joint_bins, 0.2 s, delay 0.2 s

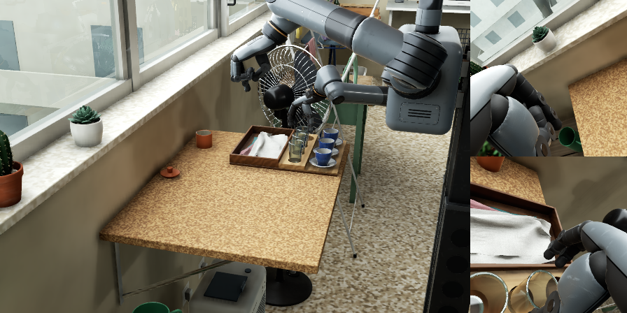R joints -12 46 -21 136 1 -90 73, 428 -301 103, -1 1 -100, 82 -57 -1, 70, tips 17 4 124, 28 90 124, 6 90 125, -13 40 67. L joints 107 116 -84 122 -90 76 -134, 458 313 410, 1 0 -100, -96 -27 -1, 0, tips 23 -44 81, 23 -47 124, 6 -44 75, -13 -40 67. Torso joints 790. Base. Camera 91 1618 794, 27 -88 -39, -96 -29 0

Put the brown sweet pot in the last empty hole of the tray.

152 123 122 107 134 128 126 200 128 128 128 128 128 128 128 128 128 128 128 128 128 129 128 129 128 128 128 0 128 128 128 128 128 128 128 128 128 128 128 128 128 128 128 128
